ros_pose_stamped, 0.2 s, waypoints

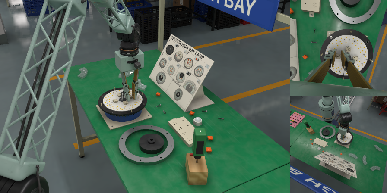R 586 -576 102, 0 0 -100, 1 100 0, 21. Camera -592 -102 913, 76 -36 -54, -43 -90 -1
pose: {position: {x: 0.5864, y: -0.5756, z: 0.1024}, orientation: {x: 0.004, y: 1.000, z: -0.001, w: 0.000}}
gripper: {position: 0.0212}

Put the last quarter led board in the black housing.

pose: {position: {x: 0.5861, y: -0.5754, z: 0.1026}, orientation: {x: 0.000, y: 1.000, z: -0.001, w: -0.001}}
gripper: {position: 0.0285}
